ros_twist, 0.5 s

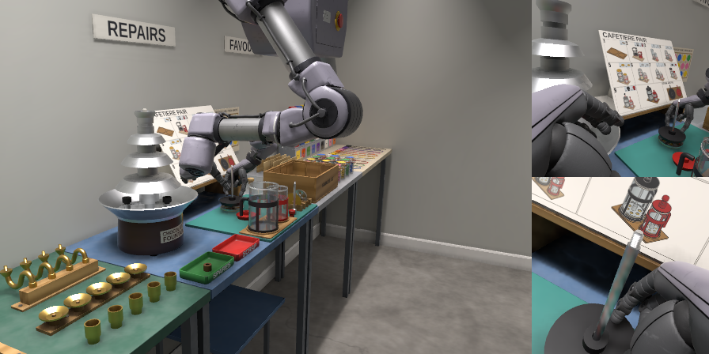R 381 -341 73, -6 29 -95, 100 9 -3, 24, tips 15 20 125, 23 74 126, 5 44 74, -11 40 66, -27 38 59. L 200 83 241, -6 -73 -68, -92 31 -25, 96, tips 15 11 123, 26 -103 125, 5 -104 125, -16 -104 122, -40 -101 104. Base. Camera -425 1047 513, 42 -88 -23, -90 -44 1

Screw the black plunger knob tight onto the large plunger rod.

right_twist: {linear: {x: 0.007, y: -0.081, z: 0.083}, angular: {x: 0.00, y: 0.00, z: 0.00}}
right_gripper: {position: 0.024}
right_thumb: {thumb_x: 0.000, thumb_y: 0.000, thumb_z: 0.000}
right_index: {index_x: 0.000, index_y: 0.000, index_z: 0.000}
right_middle: {middle_x: 0.000, middle_y: 0.000, middle_z: 0.000}
right_ring: {ring_x: 0.000, ring_y: 0.000, ring_z: 0.000}
right_little: {little_x: 0.000, little_y: 0.000, little_z: 0.000}
left_twist: {linear: {x: 0.000, y: 0.000, z: 0.000}, angular: {x: 0.00, y: 0.00, z: 0.00}}
left_gripper: {position: 0.096}
left_thumb: {thumb_x: 0.000, thumb_y: 0.000, thumb_z: 0.000}
left_index: {index_x: 0.000, index_y: 0.000, index_z: 0.000}
left_middle: {middle_x: 0.000, middle_y: 0.000, middle_z: 0.000}
left_ring: {ring_x: 0.000, ring_y: 0.000, ring_z: 0.000}
left_little: {little_x: 0.000, little_y: 0.000, little_z: 0.000}
cmd_vel: {linear: {x: 0.000, y: 0.000}, angular: {z: 0.000}}
